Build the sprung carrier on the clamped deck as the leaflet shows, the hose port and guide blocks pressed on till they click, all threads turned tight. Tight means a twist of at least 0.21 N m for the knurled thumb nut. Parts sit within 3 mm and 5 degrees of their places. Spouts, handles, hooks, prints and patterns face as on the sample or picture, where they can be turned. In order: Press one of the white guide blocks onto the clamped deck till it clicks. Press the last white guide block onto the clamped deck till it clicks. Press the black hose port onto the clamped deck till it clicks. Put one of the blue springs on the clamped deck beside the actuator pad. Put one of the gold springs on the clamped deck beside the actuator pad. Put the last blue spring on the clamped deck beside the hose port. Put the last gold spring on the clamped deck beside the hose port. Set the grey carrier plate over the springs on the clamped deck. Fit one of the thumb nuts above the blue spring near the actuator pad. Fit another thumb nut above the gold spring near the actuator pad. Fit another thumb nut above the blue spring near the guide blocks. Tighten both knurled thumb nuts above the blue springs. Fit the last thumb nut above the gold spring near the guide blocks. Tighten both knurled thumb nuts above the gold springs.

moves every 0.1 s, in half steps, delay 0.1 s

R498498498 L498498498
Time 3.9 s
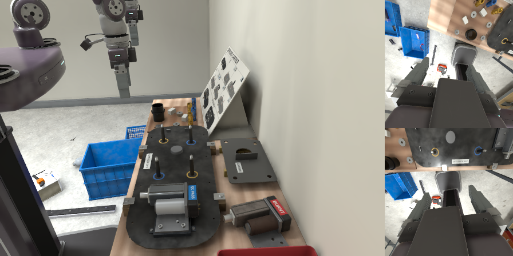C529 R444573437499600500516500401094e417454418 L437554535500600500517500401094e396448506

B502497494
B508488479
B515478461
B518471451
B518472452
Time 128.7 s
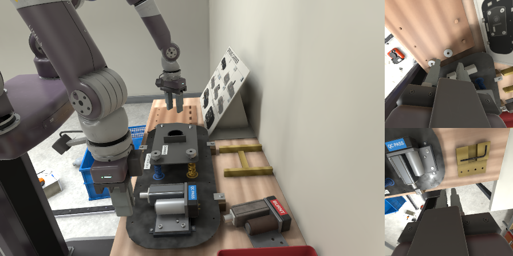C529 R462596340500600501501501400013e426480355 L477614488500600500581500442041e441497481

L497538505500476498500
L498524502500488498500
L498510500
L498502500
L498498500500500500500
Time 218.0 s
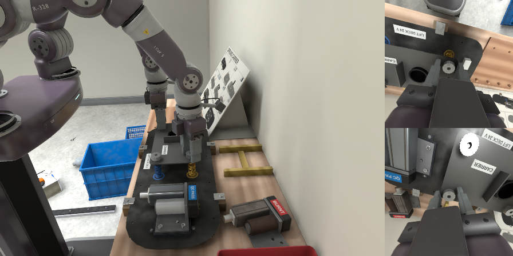C529 R492612403499600501452499588041e446503391 L468611453500600500495500600041e435491459

R498498500500496500500 L498500500500494500500
R498498502500460498500 L498500500500458500500
R498500502500418498500 L498498500500416500500
R498500502500396500500 L498498500500396500500
R498498500500392500500 L498498500500392500500
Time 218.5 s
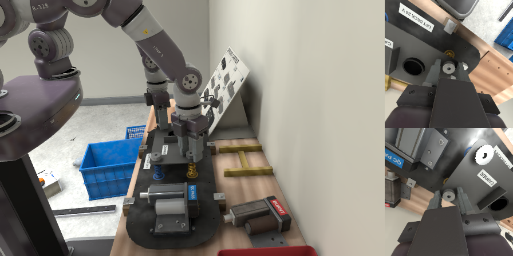C529 R491612404499600500421499561041e446503392 L468611453500600500455500589041e435492459

R498498500500390500500 L498498500502390500500
R498498500500390500500 L498498500502390500500
R498498500500390500500 L498498500500390500500
R498498500500392500500 L498498502500390500500
R498498500500392500500 L498500502500390500500
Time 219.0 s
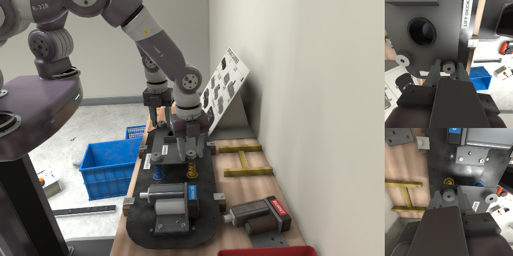C529 R492612404500600500404500473041e446503392 L468611453500600500402500517041e435491459

R500498500500390502500 L498500500500390500500
R498498500500390502500 L498498500500390500500
R498498500500392500500 L498498500500392500500
R498498500500390500500 L498498500500390500500
R498498500500390500500 L496498499500390500500
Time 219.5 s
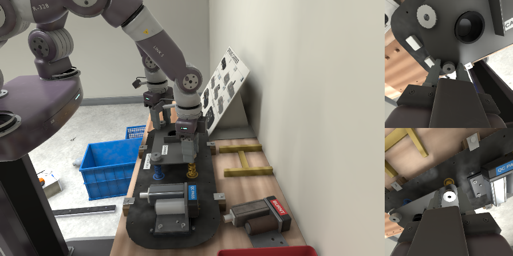C529 R492612404499600500473500404041e446503392 L468611453500600500435500424041e435492459

R498498500500390500500 L498498500500390500500
R498498500500390500500 L498498500500390500500
R498498500500392500500 L498498500500390500500
R498498500500392500500 L498498500500390500500
R498498500500390500500 L498498500500390500500
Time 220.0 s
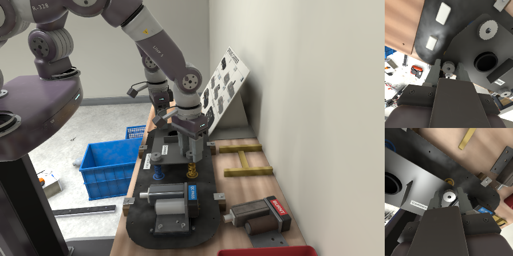C529 R492612403500600501576501435041e446503392 L467611453500600500542500409041e435491459

R498498502500390500500 L498500500500390500500
R498498502500390500500 L498500500500390500500
R498498500498390500500 L498498500500390500500
R498500500498392500500 L498498500500392500500
R498498500500392500500 L498498500500392498500
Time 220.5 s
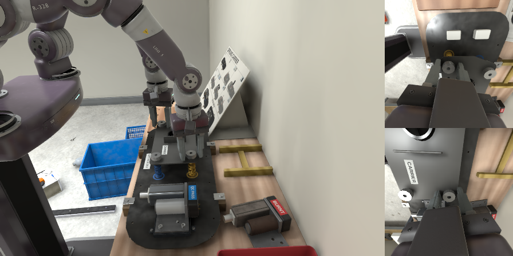C529 R492612404500600500595500532041e446503392 L467611453500600500599500490041e435492459

R500498500500390500500 L498498500500390498500
R498498500500390500500 L498498500500390500500
R498498500500392502500 L498498500500390500500
R498498500500396502500 L498498500500394500500
R498498500500432500500 L498498500500432500500
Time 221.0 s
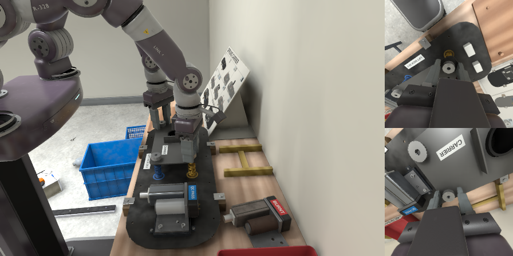C529 R492612404499600500522500598041e446503392 L468611453500600500560500580041e435491459

R498498500500474500500 L498498502500474500500
R498498500
L498500500
hold
hold
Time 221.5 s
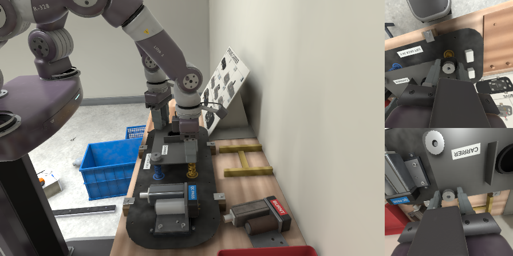C529 R492612404499600500501500600041e446503392 L468611453500600500542500591041e435491459

R498498500500500498460 L498498500500500500460
hold
R498498500500500500500
hold
R498498502500520500500 L498498500500520500500
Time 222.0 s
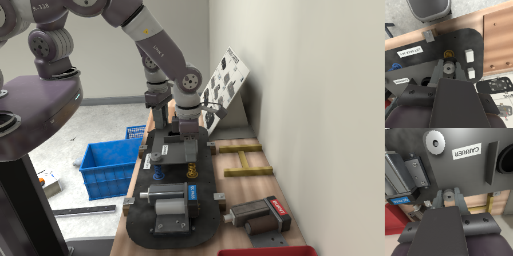C529 R492612403500600500501500600028e446503392 L468611453500600500542500591027e435492459

R498498502500562500500 L498498500500562500500
R498498502500596500500 L498498500500592500500
R498498502500608498500 L498498500500604500500
R498498502500608498500 L498498500500604500500
R498498502500608498500 L498498500500604500500
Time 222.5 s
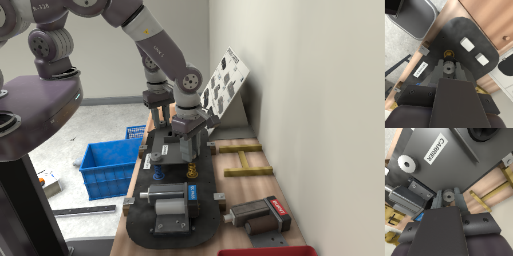C529 R492612403499600500558500581028e446503392 L467611453500600500586500551027e435492459

R500498502500610498500 L498498500500606500500
R500498502500610498500 L498498500500606500500
R500498502500610498500 L498498500500604500500
R500498502500608498500 L498498500498604500500
R500498502500608498500 L500498500498606500500
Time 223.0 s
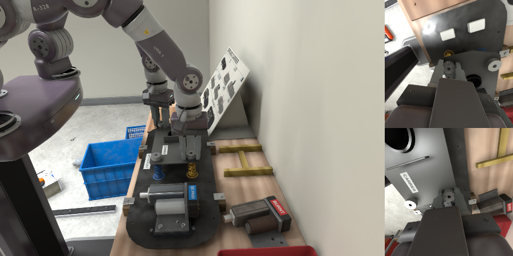C529 R492612403499600500600501493028e446503392 L467611453500600500590500456027e435492459

R500498502498608498500 L500498500500604500500
R500498502498610498500 L500498500500604498500
R500498502498610498500 L500498500500604500500
R500498502498610498500 L500498500500606500500
R500498502498610498500 L500498500498606500500
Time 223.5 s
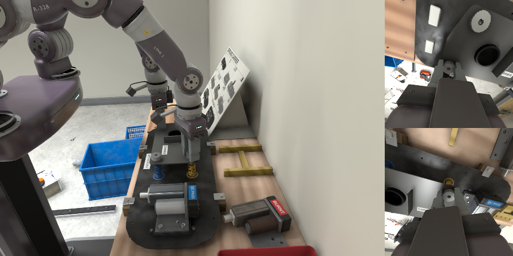C529 R492612403499600500547501412028e446503392 L467611453500600500513500401027e435492459

R500498502498608498500 L500498500498604500500
R500498502498608498500 L500498500498604500500
R500498502498610498500 L500498498500606500500
R500498502498610498500 L500498498500606500500
R500498502498608498500 L498498498498604500500
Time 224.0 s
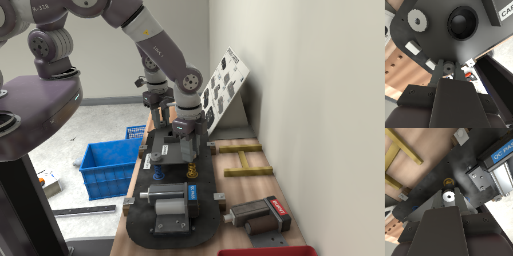C529 R492612403499600500450500413028e446503392 L467611453500600501424500435027e435492459

R500498502500608498500 L498498498498604500500
R500498502500590500500 L498498498500586500500
R500498502500550500500 L498498500500548500500
hold
hold
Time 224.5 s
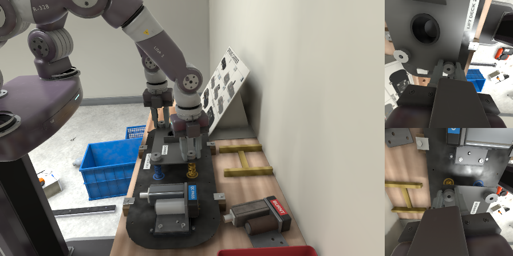C529 R491612403499600500403499475028e446503392 L467611453500600500400500507028e435492459

L500498502500512500500
L500498502500522500500
L500498500500516500500
hold
hold
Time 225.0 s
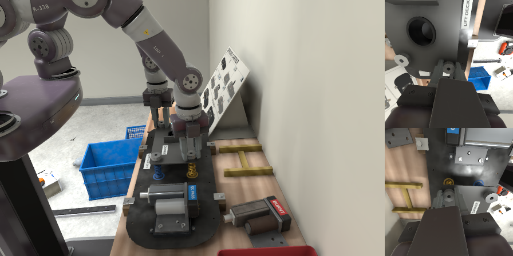C529 R491612403499600500403499475027e446503392 L467611453500600500401500517027e435492459

L498498500500522498500
L498498500500538498500
L498498500500530500500
hold
L500498502
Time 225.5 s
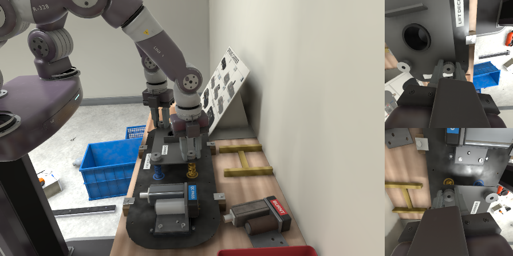C529 R491612403499600500403499476027e446503392 L467611453500600500406500533028e435492459

hold
hold
L498498502500500500500
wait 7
R500498500500502498514 L498498502500500500514
hold
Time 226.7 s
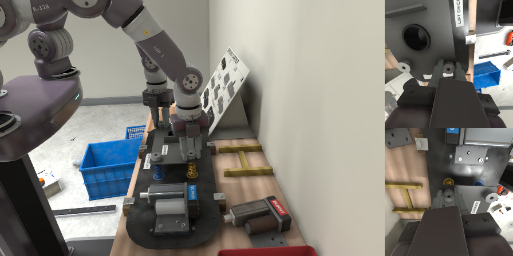C529 R491612403499600500403499476028e446503392 L467611453500600500406500533027e435492459

hold
R496500501
hold
R498498500
hold
hold
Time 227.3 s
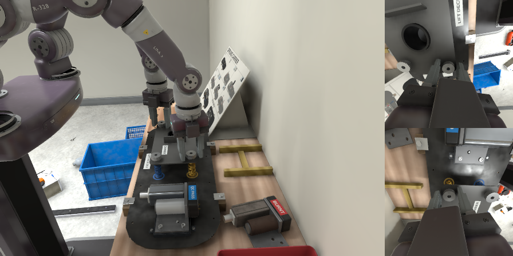C529 R492612404500600500403500477042e446503392 L467611453500600500406500533041e435492459

R498494500500498500519 L498496500500500500519
R498474500500492500500 L498476500500496500500
R496450499500482500500 L498450500500486500500
R491424494500472500500 L495424505500474500500
R487406487500466500500 L489408512500466500500
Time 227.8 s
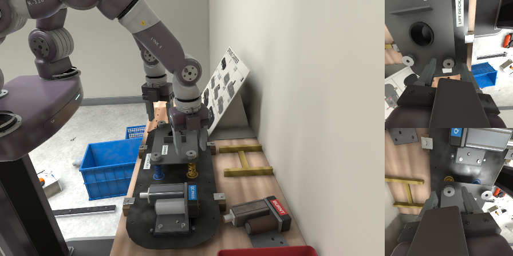C529 R491605403500600500405500468061e444499391 L467604453500600500404500527060e432488459

R480402473500464502500 L478404526500462500500
R472410463498464502500 L474410535500462500500
R473430465498470502500 L474432533500470502500
R480452473500478502500 L479454528502478502500
R489474483500488502500 L488476516502488502500
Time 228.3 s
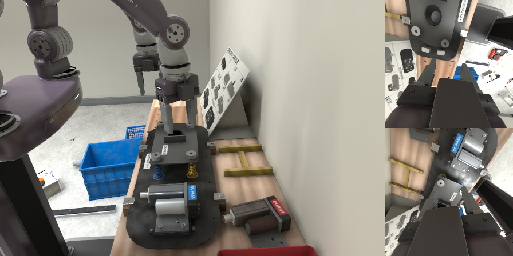C529 R486583396500600500420500440061e432484386 L462582460501600500400501496060e416473465

L497492505
hold
hold
hold
hold
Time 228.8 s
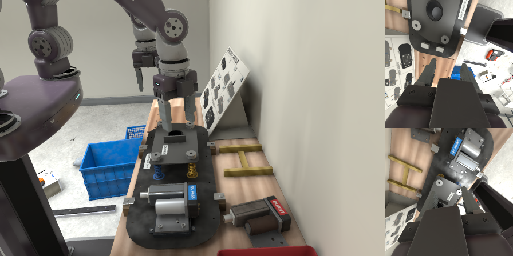C529 R486581395499600500422499438061e431482385 L461580462500600500400500492060e413472466

hold
hold
hold
L498498500
hold
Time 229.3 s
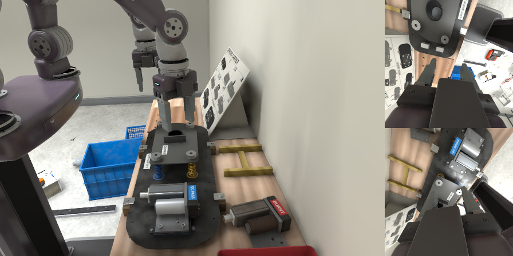C529 R485581395499600500422499438061e431482385 L461580462500600500400500492060e413472466

hold
hold
hold
hold
hold
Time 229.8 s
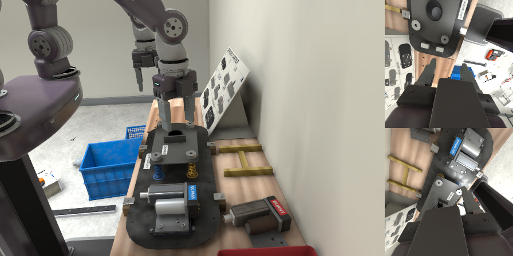C529 R485581395499600500422499438061e431482385 L461580462500600500400500492060e413472466

done
